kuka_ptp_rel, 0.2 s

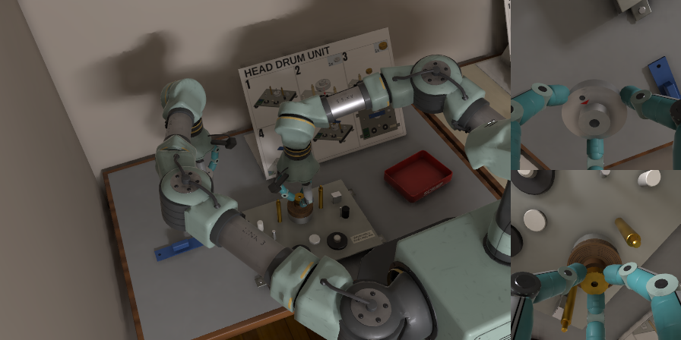R joints 104 -9 -108 73 -97 90 -131, 486 128 95, 1 0 -100, 100 2 1, 19, tips 0 -18 146, 14 9 146, -15 9 147. L joints 98 34 -99 56 133 -110 55, 634 321 121, 0 0 -100, -100 5 0, 56, tips 0 34 146, 31 -18 146, -32 -20 146. Torso joints 268. Base. Camera -285 462 1066, 66 -20 -72, -38 -92 -9

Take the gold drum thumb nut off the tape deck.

R: PTP_REL {A1 0.06, A2 0.14, A3 0.14, A4 0.14, A5 -0.01, A6 -0.02, A7 1.16}
R: GRIP(4.3)
R: SET_thumb({thumb_x 0.0, thumb_y -6.4, thumb_z 3.4})
R: SET_index({index_x 6.1, index_y 5.9, index_z 5.0})
R: SET_middle({middle_x -7.7, middle_y 5.7, middle_z 5.5})
L: GRIP(41.5)
